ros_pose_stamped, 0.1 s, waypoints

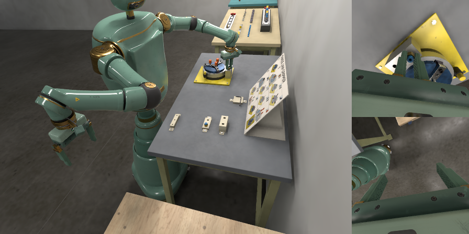R 162 -580 274, 0 0 -100, 0 -100 0, 110. L 393 495 90, -1 1 -100, -72 -69 0, 16. Base. Camera 732 -873 805, -40 67 -63, 89 44 -10
right_pose: {position: {x: 0.1617, y: -0.5797, z: 0.2739}, orientation: {x: -1.000, y: 0.000, z: 0.000, w: 0.000}}
right_gripper: {position: 0.1100}
left_pose: {position: {x: 0.3935, y: 0.4946, z: 0.0901}, orientation: {x: -0.919, y: 0.393, z: 0.005, w: 0.001}}
left_gripper: {position: 0.0157}
base: {forward: 0.0000, left: 0.0000, turn_left: 0.000}

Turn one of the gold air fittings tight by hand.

right_pose: {position: {x: 0.1622, y: -0.5793, z: 0.2743}, orientation: {x: -1.000, y: 0.000, z: 0.000, w: 0.000}}
left_pose: {position: {x: 0.3935, y: 0.4954, z: 0.0901}, orientation: {x: -0.790, y: 0.613, z: 0.005, w: 0.002}}
left_gripper: {position: 0.0000}
